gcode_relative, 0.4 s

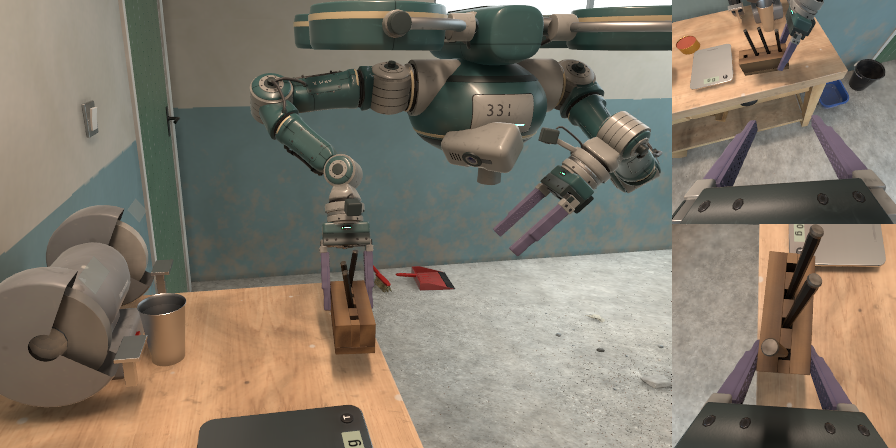R 299 -331 78, 47 -4 -88, -10 -100 0, 60. L 339 -70 196, -11 -67 -73, -99 17 -1, 80. Camera 1078 -477 497, -93 15 -33, 16 99 0

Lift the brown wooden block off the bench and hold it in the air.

T1 G91 G1 X9.4 Y14.0 Z1.6 A-0.1 B-0.3 C15.1 S49.8
T2 G91 G1 X3.0 Y-5.4 Z0.5 A0.0 B0.0 C1.5 S80.0
